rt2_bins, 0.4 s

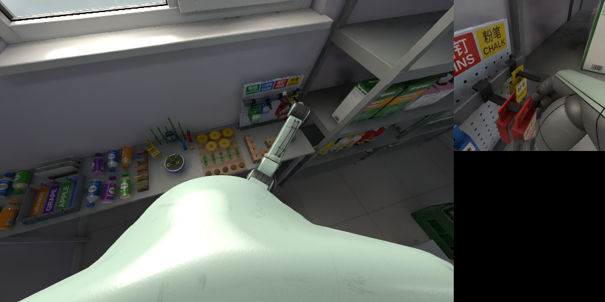R 678 -434 1028, 53 21 -82, 31 -95 -4, 47, tips 19 23 148, 31 90 150, 8 88 150, -14 51 69. Base. Camera 96 -10 1679, 50 -7 -87, -14 -99 0

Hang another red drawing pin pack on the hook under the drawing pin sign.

0 145 131 128 129 130 126 185 128 128 128 128 128 128 128 128 128 128 128 128 128 128 128
